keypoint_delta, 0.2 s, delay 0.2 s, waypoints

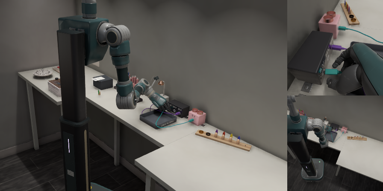R 185 785 1687, 49 80 34, 59 -1 -81, 14, tips 15 27 124, 15 68 126, 6 44 73, -10 40 65, -22 39 58. Base. Camera 823, 2 38 92, 100 -4 0

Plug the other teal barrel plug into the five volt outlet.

R498501497502499497497499504t500500500i501500500m500500500r500500501l500500501 B500500500
